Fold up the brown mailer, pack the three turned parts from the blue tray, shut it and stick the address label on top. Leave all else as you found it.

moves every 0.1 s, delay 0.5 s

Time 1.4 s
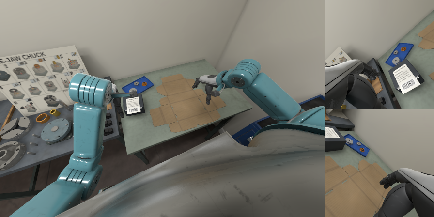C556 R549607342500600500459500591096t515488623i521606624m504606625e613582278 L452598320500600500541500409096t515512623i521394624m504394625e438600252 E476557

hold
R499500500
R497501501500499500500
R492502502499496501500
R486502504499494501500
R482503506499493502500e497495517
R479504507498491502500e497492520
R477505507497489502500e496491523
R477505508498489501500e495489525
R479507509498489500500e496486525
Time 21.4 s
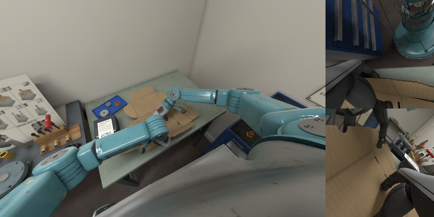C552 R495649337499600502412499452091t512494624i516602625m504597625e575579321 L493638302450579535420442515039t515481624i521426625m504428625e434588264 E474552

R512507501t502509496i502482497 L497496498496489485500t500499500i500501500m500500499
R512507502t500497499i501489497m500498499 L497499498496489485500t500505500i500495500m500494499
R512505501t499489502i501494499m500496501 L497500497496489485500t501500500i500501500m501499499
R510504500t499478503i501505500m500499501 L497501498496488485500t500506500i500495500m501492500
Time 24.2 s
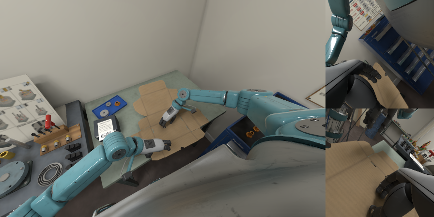C552 R509652338499600500413499450030t516528623i521574625m504572624e584578318 L495632289513599505408514465080t515501625i521406626m504405626e412602235 E474552

Ri500501500m500501500 L472505529494462503500t500492500i500505500m500504500
L472506529494462504500t500499500i500500499m500501500
L472506529494463504500t500498500i500503500m500504500
L472507529495463504500t500495500i500502500m500502500
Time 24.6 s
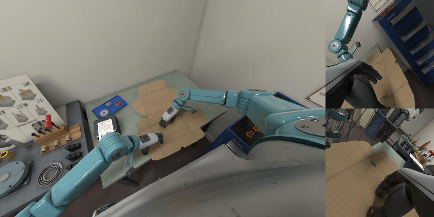C552 R509652338499600500413499450034t516525623i521574625m504574625e584577318 L486634298508600502430508429072t515495625i521409626m504408626e415605231 E474552

L473512528496464503500t501500500i500502500m500501500
L477524523498469503500t500499500i500501500m500501500
R506501500 L484532516501477503500t500491500i500507500m500505500
R517488501501496499500t499495501i500502500m500501500 L492528508502488503500t499500500i500502500m500503500
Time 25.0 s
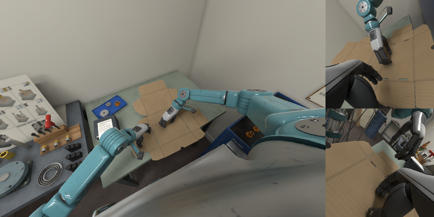C552 R509652338499600500413499450036t516523623i521575625m504574625e584577318 L474636310504600497476498403068t515493624i521411625m504410625e424607233 E474552

R531476501501493499500t500494500i500502500m500503500 L498518503t500502500m500501500
R544478502502489499500t500491500i500507500m500508500 L500513500
R553489502502487499500t500496500i500502500m500503500e529479492 L500511500
R557495502502486499500t500493500i500506500m500507500 L500507500
